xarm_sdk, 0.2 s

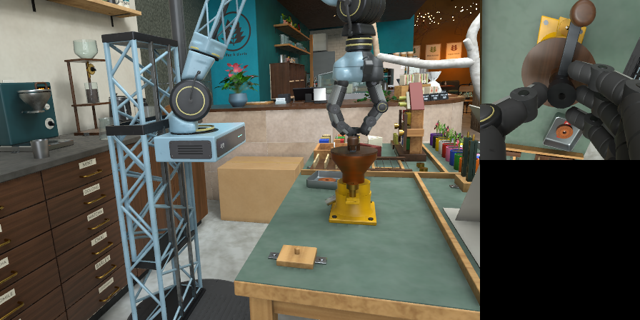R 570 -192 227, -4 -1 -100, -99 -15 4, 28, tips 0 -25 176, 30 17 177, 0 27 179, -30 19 177. Camera 544 -1109 349, -28 94 -21, 96 27 -6
arm.set_servo_cartesian([569.8, -192.3, 227.4, 177.7, -0.3, -81.4])
arm.set_gripper_position(159)
arm.move_thumb(0.0, -25.1, 176.1)
arm.move_index(30.3, 16.9, 176.6)
arm.move_middle(0.0, 26.7, 178.9)
arm.move_ring(-30.3, 18.6, 176.7)

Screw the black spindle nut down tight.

arm.set_servo_cartesian([568.9, -192.4, 227.3, 177.7, -0.3, -80.3])
arm.set_gripper_position(166)
arm.move_thumb(0.0, -26.1, 176.2)
arm.move_index(30.3, 18.5, 177.6)
arm.move_middle(0.0, 27.6, 178.9)
arm.move_ring(-30.3, 20.2, 177.6)
